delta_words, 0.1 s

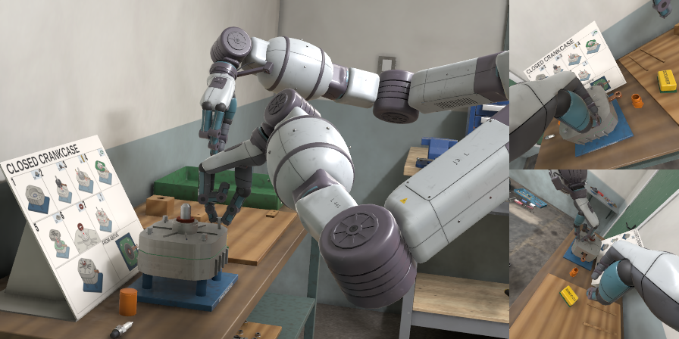R -68 274 1837, 0 100 0, -30 0 -95, 10, tips 21 37 154, 24 81 155, 8 54 93. L -45 371 1575, -7 100 5, 99 8 -14, 0, tips 23 -44 153, 24 -71 155, 9 -55 84. Base. Camera 1380, 1 17 99, 100 -7 0

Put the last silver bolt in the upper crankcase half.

R right 0 open 1t500500500i500500500m500500499 L down 6 open 1t500496499i500503499m500500500 B500500500
